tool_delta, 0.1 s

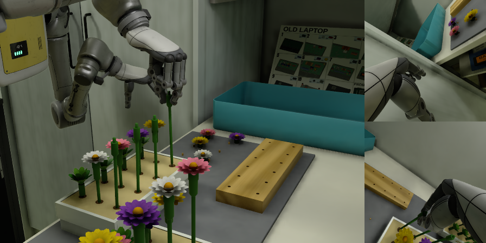R -30 236 804, 4 100 -5, 83 -6 -55, 1, tips 16 38 134, 17 62 135, 7 47 72, -11 45 64. L -123 388 1269, 18 92 34, -98 21 -4, 104, tips 9 10 133, 25 -112 135, 6 -113 135, -11 -113 131. Base. Camera 459, 0 34 94, 100 1 0

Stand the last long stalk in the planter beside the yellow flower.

R501499504500500500499t498506498i501495498m500500500r500499501 L500500500 B500500500
